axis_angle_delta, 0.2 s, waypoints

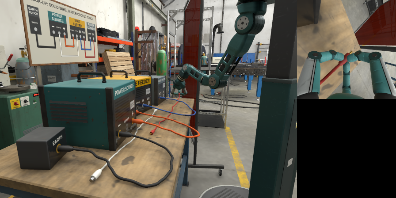R 628 -52 58, 44 -43 -79, -32 -89 31, 12, tips 0 -16 136, 9 5 134, -15 9 136. Base. Camera -474 959 344, 82 -53 -22, -55 -84 -1

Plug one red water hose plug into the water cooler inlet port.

position: 2.4 -2.3 1.2; rotation: 0.03 -0.03 1.00 0.9; gripper: 0.0; thumb: 0.0 0.6 -0.4; index: 0.0 0.0 0.1; middle: 0.8 -0.7 -0.7
base: 0.0 0.0 0.0
